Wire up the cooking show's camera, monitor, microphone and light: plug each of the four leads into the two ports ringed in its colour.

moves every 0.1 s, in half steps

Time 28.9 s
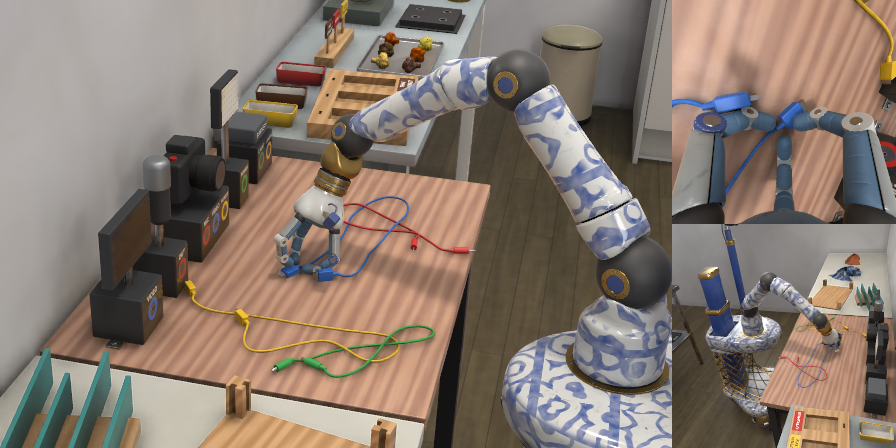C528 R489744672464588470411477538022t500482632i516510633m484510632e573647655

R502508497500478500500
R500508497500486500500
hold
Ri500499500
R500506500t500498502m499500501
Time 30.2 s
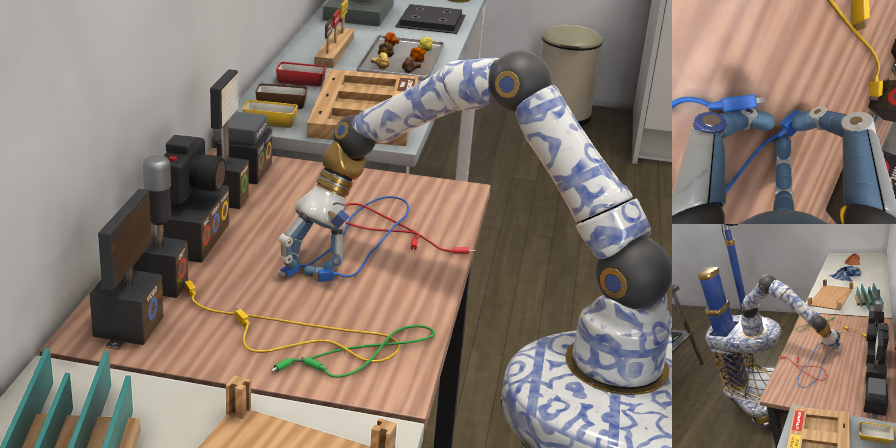C528 R489743670462584462409473532023t500480633i516509633m483509633e575649659

Rt500503500i498499500m503498500
Rt500506499i496498500m505497499
R498502499i496498500m506497499
Rt500505499i496498500m505497499
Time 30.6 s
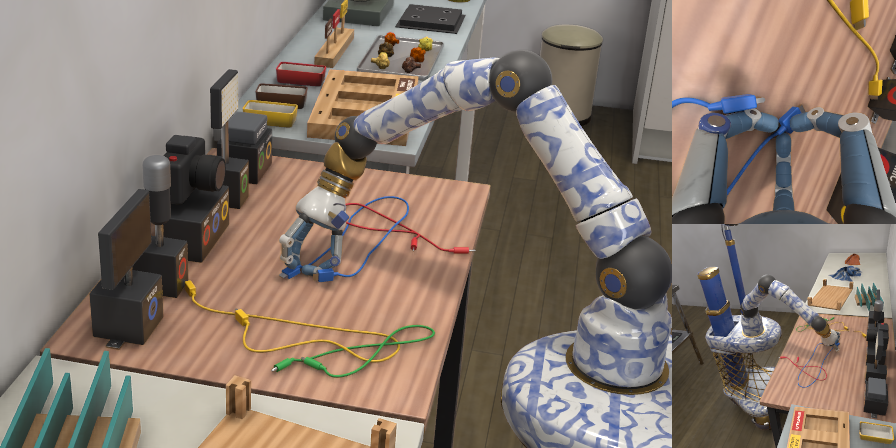C528 R489743670462584462409473532014t500485633i514508633m487507633e575649660

Rt500504500i498499500m505498500
R500500500t500501499i497498498m504498498
Rt500501498i496498497m504498496
R500502500t500503498i494497497m505497496
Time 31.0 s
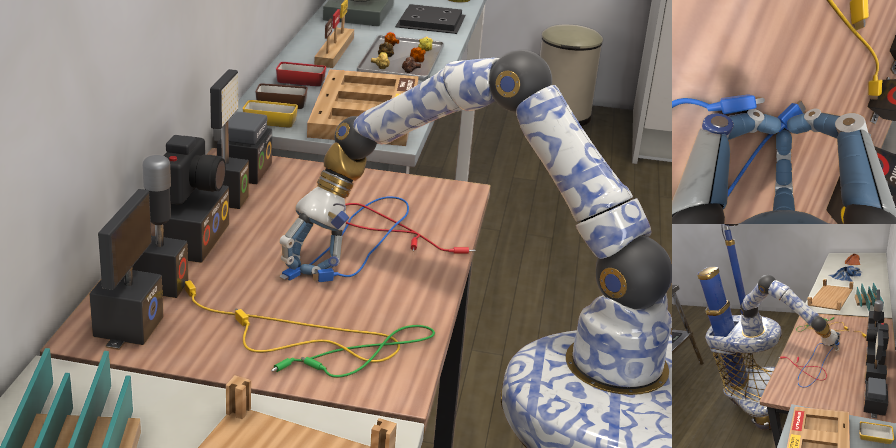C528 R489743670461584462409473532007t500487632i511506631m491505632e575649660

hold
R500502500
Ri498499500
R500504500
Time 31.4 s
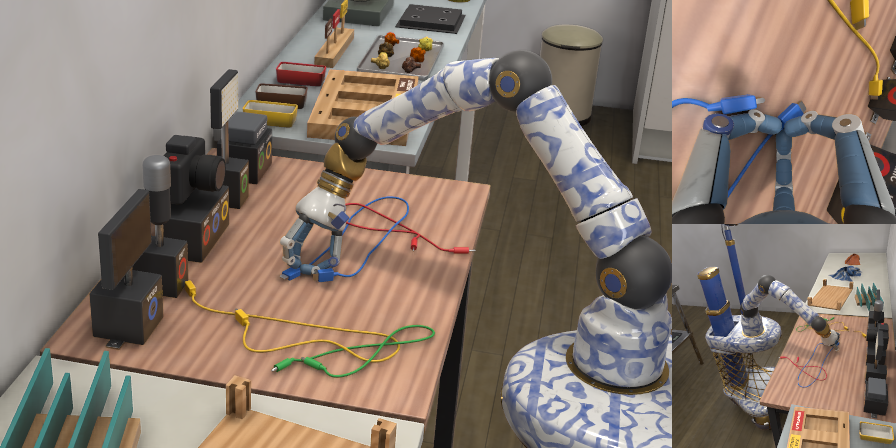C528 R489744670461584462409473532005t500488632i508505630m492505632e575649660

Rt500503498m504498497
R500502500499500502500i500499501
R500502500496500502500
R500500500495500504500m504497497
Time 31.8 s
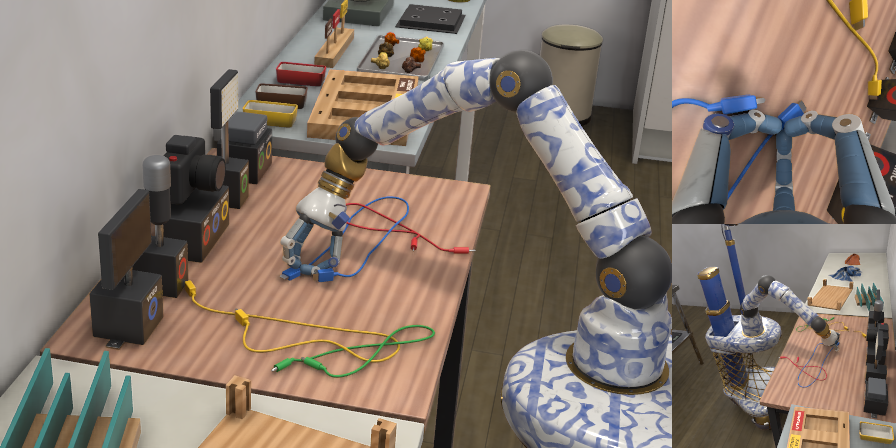C528 R489744670461583461410472532005t500488632i508505630m492505632e575650660

R500498500494500505500i499499501
Rt500504497i498499500m505496496
R500498500t500505497i495497498m506495496
R500496500499500502500m507495495
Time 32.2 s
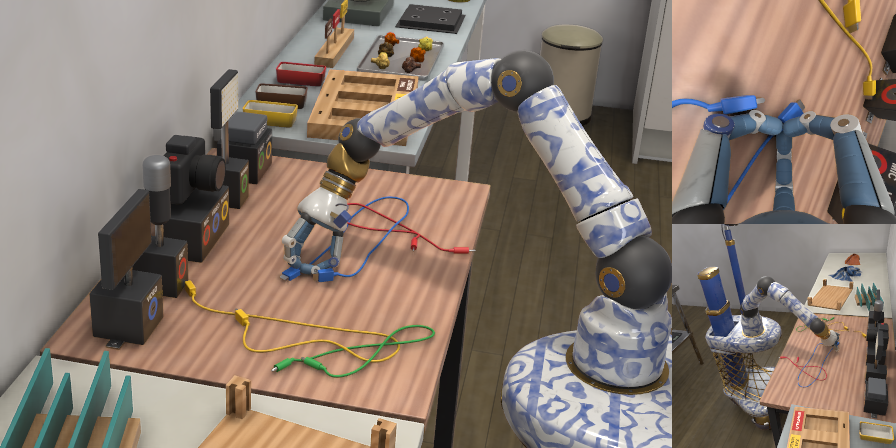C528 R489743670459581458410471533002t500489631i506504630m492505632e576650662

Rt500505497i495497497m508494494
Rt500506497m509494493
R500498500t500507496i494497496m509493492
hold
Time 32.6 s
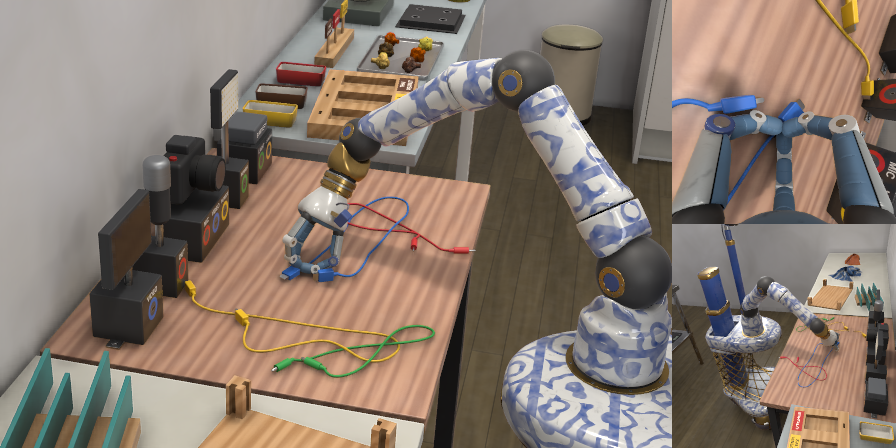C528 R489743670458581458410471533001t500490632i506503630m492505632e577650662

Rt500508495i493496495m511493492
R500498500
R501490498i492496494m512493491
R500478500500502500500
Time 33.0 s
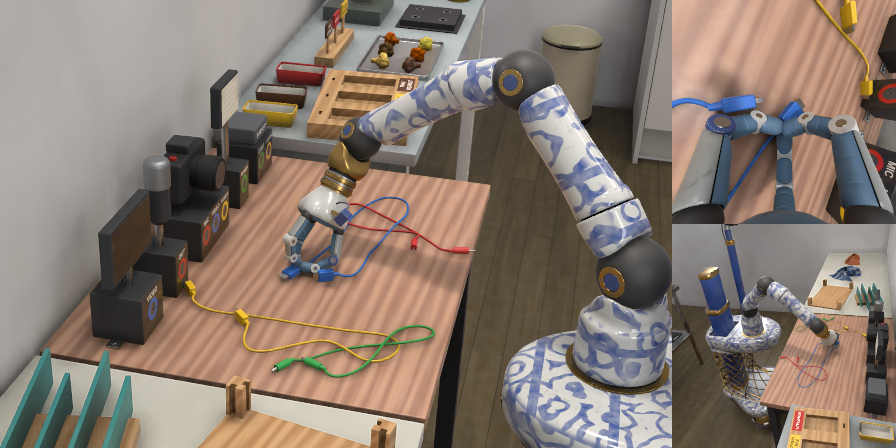C528 R489742670458581458410471533001t500490632i506503630m493505632e577649662

R499464502500512500500t500509494i491495493m512492490
R497458505499522502500
R493458507499530502500
R488464514499534502500
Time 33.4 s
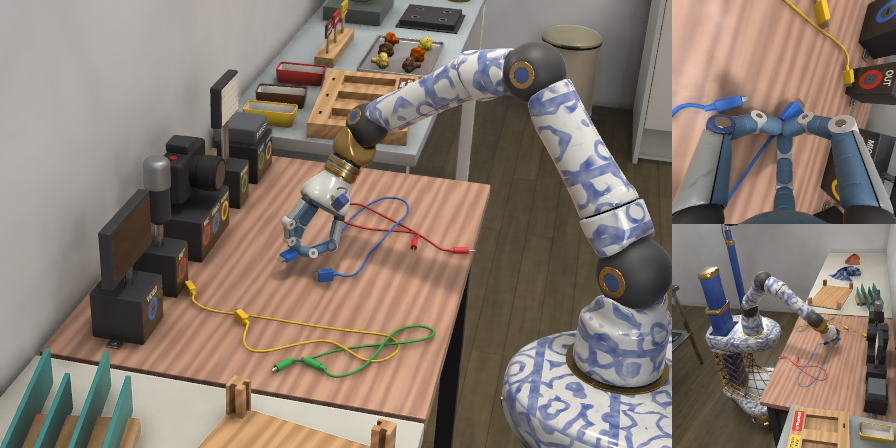C528 R488734671452580464416470546001t500490632i506502630m493505633e580644657

R486472517499536502500
R483480520499536502500m513492489
R482484519499536502500t500510493i490495493m513491489
R482488519499536502500
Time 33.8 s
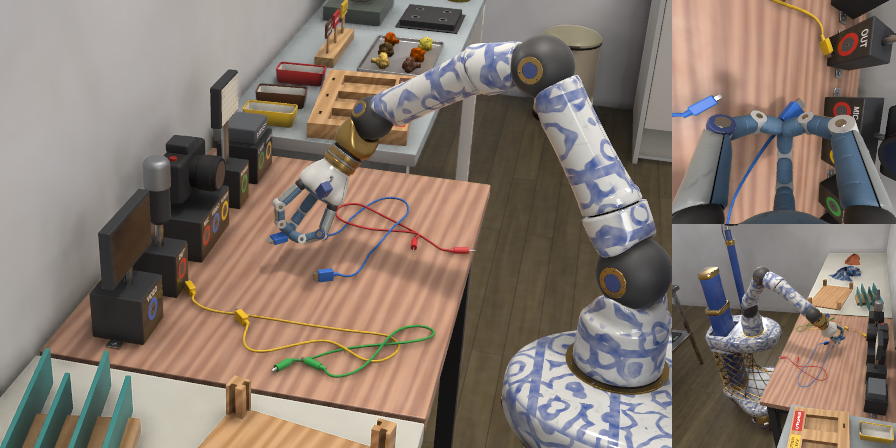C528 R484729676443579478432470567001t500490632i506502630m493505633e582640652

R481490521499536502500i490495492m514491488
R479494519500536503500t500511493i489494492
R479494519500536503500t500511492i489494491
R481496521500536503500t500512492i487493490m516490486
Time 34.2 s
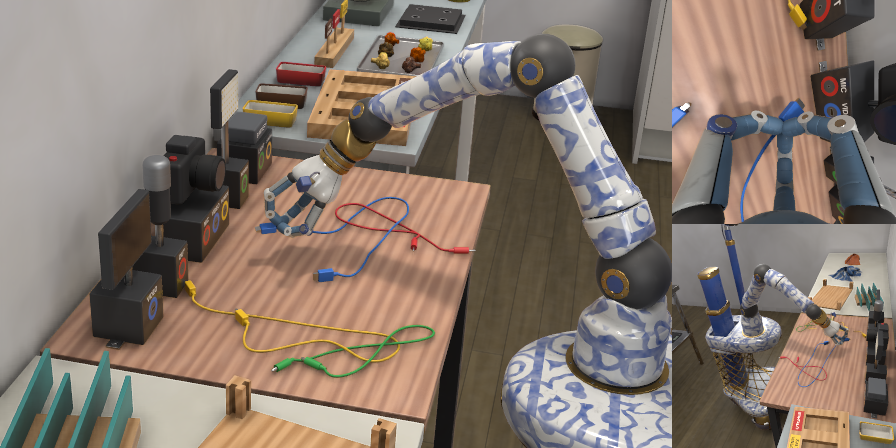C528 R480728681438579493453470583000t500491633i505503630m493506633e580639648

R477498523500536503500t500512491i487493489m516489485
R475500522500536503500
R471504524500536503500m517489485
R468508524500536503500
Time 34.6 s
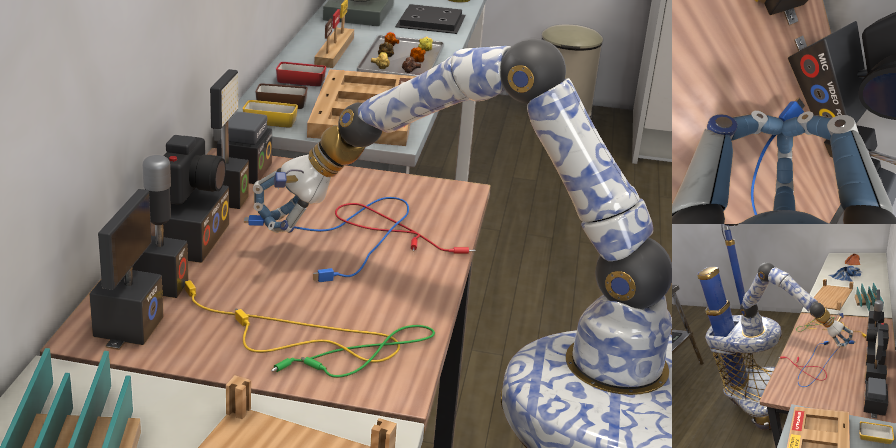C528 R474728686438577510477470593000t500491633i505503631m493506633e575640643

R466514525502530501500
R463520521502522501500
R468524514502512501500
R479524509
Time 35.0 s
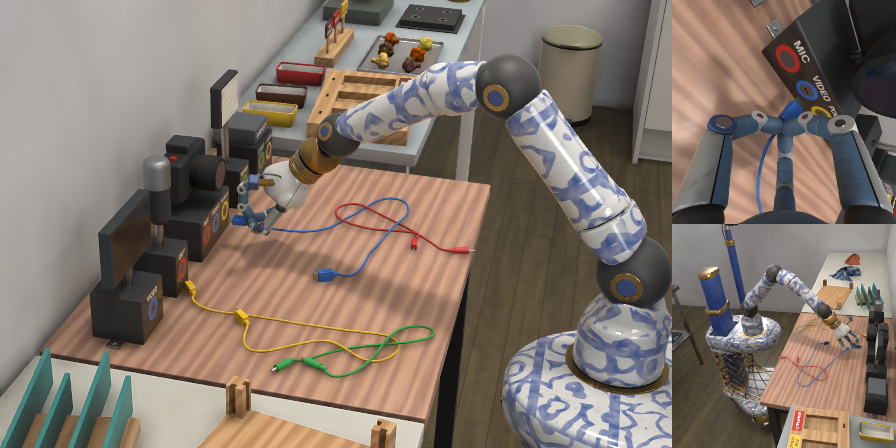C528 R467732691440577520493470595000t500491633i505503631m493506633e566645640

R490514503
R497504500
hold
hold
hold
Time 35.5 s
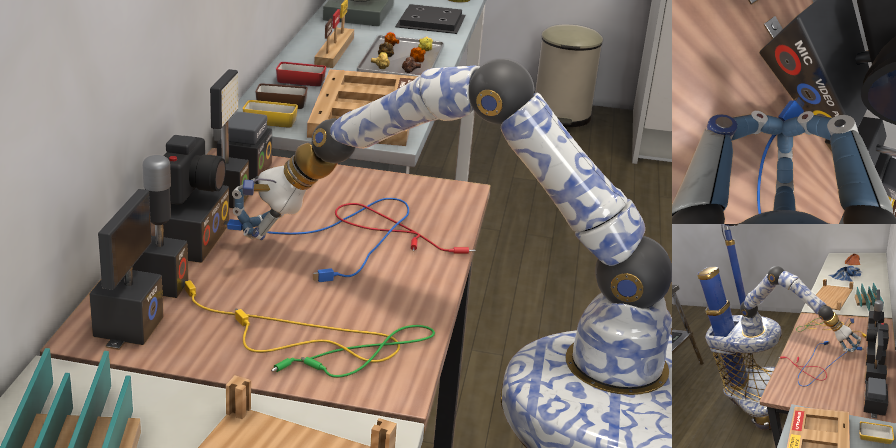C528 R466734691439577521493469595000t500491633i506502631m493506633e565646640

hold
hold
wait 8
Rt500513491
hold
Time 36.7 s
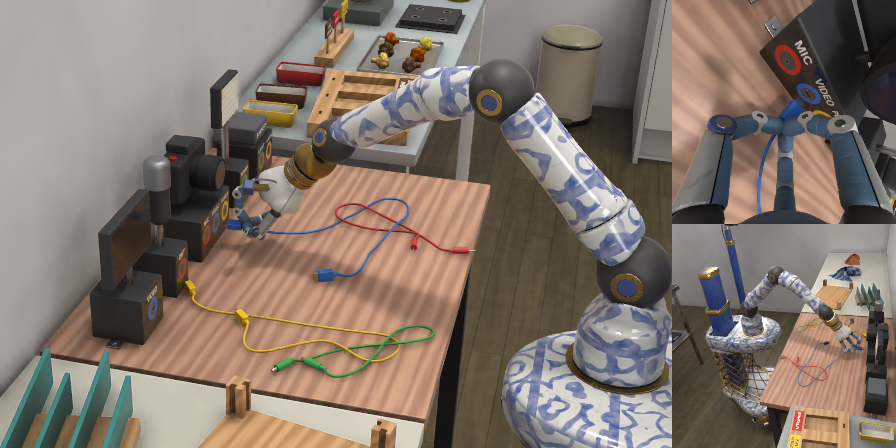C528 R466734691439577521493469595000t500491633i506503631m493506634e565646640

hold
Ri486493488
hold
hold
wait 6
